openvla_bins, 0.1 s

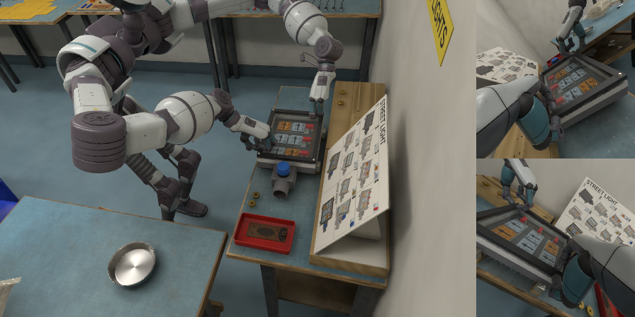R 84 -27 1248, 20 70 68, 94 7 -34, 2, tips 24 41 133, 27 72 135, 9 56 79. L 307 -169 1350, 9 76 65, 27 -64 72, 3, tips 26 -41 134, 30 -71 135, 9 -56 78. Base. Camera 1769, -12 -69 -71

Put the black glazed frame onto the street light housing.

128 129 129 128 128 128 0 128 128 128 128 128 128 128 128 128 128 129 129 128 128 128 0 128 128 128 128 128 128 128 128 128 128 128 128
